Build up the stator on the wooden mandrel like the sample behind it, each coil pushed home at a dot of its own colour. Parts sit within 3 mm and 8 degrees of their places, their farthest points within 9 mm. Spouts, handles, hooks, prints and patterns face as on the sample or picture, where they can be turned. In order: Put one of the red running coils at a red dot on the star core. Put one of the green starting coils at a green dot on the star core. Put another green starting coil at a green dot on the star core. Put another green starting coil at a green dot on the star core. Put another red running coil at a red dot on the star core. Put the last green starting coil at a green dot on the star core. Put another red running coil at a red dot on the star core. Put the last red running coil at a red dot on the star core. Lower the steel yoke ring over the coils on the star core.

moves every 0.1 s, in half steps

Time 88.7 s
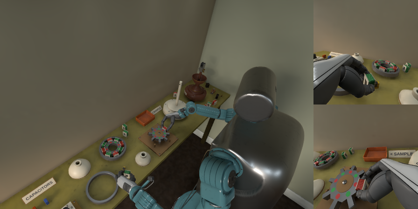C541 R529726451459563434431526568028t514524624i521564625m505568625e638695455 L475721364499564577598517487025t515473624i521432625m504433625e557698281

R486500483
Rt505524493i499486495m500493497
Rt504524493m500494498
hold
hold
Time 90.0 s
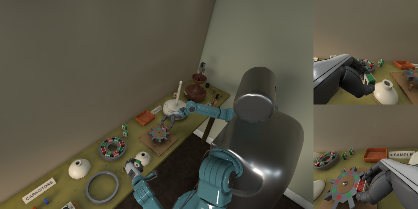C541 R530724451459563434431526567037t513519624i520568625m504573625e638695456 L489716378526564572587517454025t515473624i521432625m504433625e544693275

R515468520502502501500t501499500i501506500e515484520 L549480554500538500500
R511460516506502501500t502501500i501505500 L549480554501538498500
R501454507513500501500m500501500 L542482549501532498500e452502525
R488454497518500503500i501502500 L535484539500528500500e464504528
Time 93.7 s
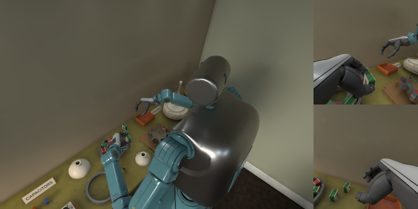C541 R484706466454580461432496573040t514519624i521574625m504574625e592693474 L472713415557564552556516418025t515473624i520432625m504434625e487693304

L547516553500536500500
L550516555500538500500
L550516555500538500500
L550516555500538500500
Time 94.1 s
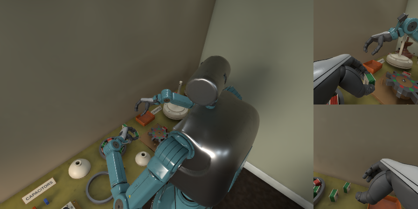C541 R484706466454580461432496573040t514519624i521574625m504574625e592693474 L483717426569564534531516406025t515473624i520432625m504434625e482697318

L550516555498536499500
L546516550498532499500
L538512543500528500500
L527508529500520500500
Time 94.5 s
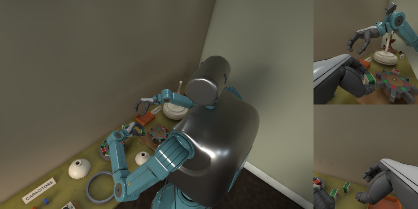C541 R484706466454580461432496573040t514519624i521574625m504574625e592693474 L492720436575564517509516402025t515473624i520432625m504434625e479699335

L518506519500514500500
L509504510
hold
L500500500
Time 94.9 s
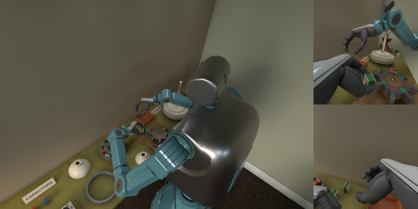C541 R484706466454580461432496573040t514519624i521574625m504574625e592693474 L494720437576564514504516401025t515473624i520432625m504434625e479698340

hold
Lt501478494m501509497
L500504500
L504510502
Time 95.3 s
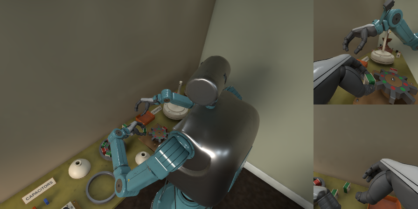C541 R484706466454580461432496573040t514519624i521574625m504574625e592693474 L494721437576564514505516401026t514474624i520433625m504434625e479699339

L507520503500502500500
L512528503
L514524502502502501500t502477493
L517516501
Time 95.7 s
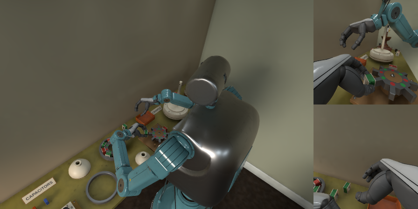C541 R484706466454580461432496573040t514519624i521574625m504574625e592693474 L496726438576564513503516401026t514474625i520433625m504434625e481700340

L517506501
L519500502499500502500
L522500501
L526500500
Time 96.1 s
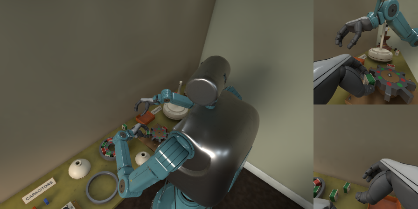C541 R484706466454580461432496573040t514519624i521574625m504574625e592693474 L500726438575565513503516401025t514474624i520433625m504434625e483701340

L530500500
L532500501
L528502501
L522502501
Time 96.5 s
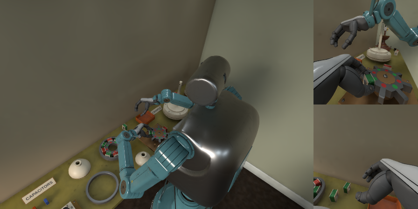C541 R484706466454580461432496573040t514519624i521574625m504574625e592693474 L504726438575565514504516401025t513474624i520433624m504434625e484702339

L522502501t504476493i501513497
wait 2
Lt502488497i500507498m500504498
L518502499t499500500i499500500m500501500
L515500500t500501500i499499500m500499500
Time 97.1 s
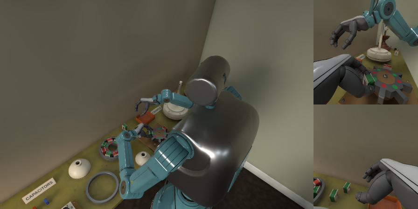C541 R484706466454580461432496573040t514519624i521574625m504574625e592693474 L504726438575565514504516401027t513475624i521433625m504434624e484702339

L511500500t500501500i499498500m500498500
L500500500500500500500t501501500i500498500m500498500
L490496498t501502500i500497500m500497500
L481486498502498501500t502506499i501492500m500494500
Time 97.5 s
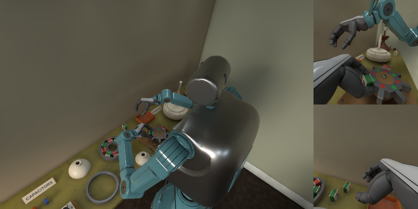C541 R484706466454580461432496573040t514519624i521574625m504574625e592693474 L504726438575565513504516401031t512477625i520431625m504432625e484701339

L474476500t502504500
L467470496500496500500i501496500
L460466491498494499500t502500500i501501500
R495504496504500500500 L452468486498488499500i500502501m500499501
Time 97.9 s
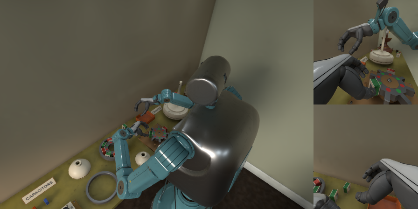C541 R484706466454580461432496573040t514519624i521574625m504574625e592693474 L497720437574565516507516402041t514481624i521425625m504427625e481699338

R489510491510500502500 L444474478497480497500
R480516487516500503500 L437484470497474497500
R473522482521500502500 L431492464495468496500
R466528477527500503500 L427498462495464496500
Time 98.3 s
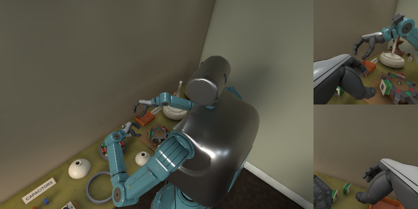C541 R480709464453583470432487572040t514519624i521574625m504574625e589695470 L484716432572564528525514404040t515481624i521426626m504426626e479697328

R464532473531502505500 L428500460495464496500
R465530476531502505500 L436502466495468496500
R470526478526500505500 L447502472496474498500
R477520483518500503500 L461500479498480499500
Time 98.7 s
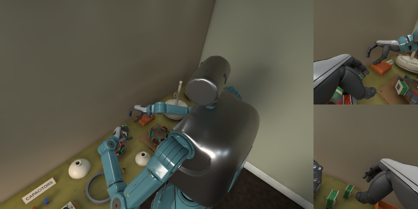C541 R473715459450586488433470568040t514519624i521574625m504574625e584699463 L470716425565563542547510412040t515481624i521426626m504426626e479695318

R485514489513500501500 L474500484498486499500
R492506494 L486500492
R498502499
hold
